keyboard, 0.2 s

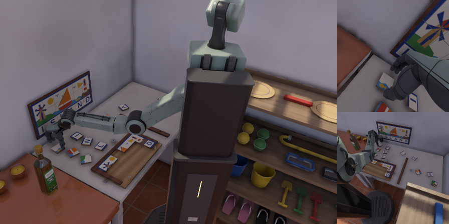R -543 1095 1138, 0 100 1, -84 -1 54, 66, tips 19 13 149, 31 99 150, 8 99 150, -13 48 80. Base. Camera 1145, 5 59 81, 100 -8 0

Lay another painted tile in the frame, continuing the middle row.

> d1 f12 s2 x1
